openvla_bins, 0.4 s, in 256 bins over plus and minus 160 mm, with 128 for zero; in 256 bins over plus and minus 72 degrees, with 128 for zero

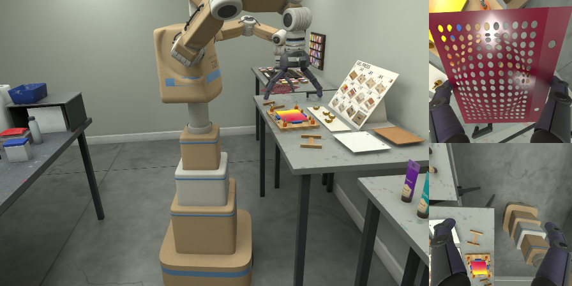R 257 -152 1020, 5 92 40, -100 6 0, 126, tips 0 -87 138, 0 87 138. L 391 -314 1869, 6 92 40, -75 -22 62, 126, tips 0 89 137, 0 -88 137. Base. Camera 1412, -6 -92 -40

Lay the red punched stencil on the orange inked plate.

128 128 128 128 128 128 255 128 128 128 128 128 128 135 136 107 129 155 139 255 128 124 129 128 133 128 128 128 128
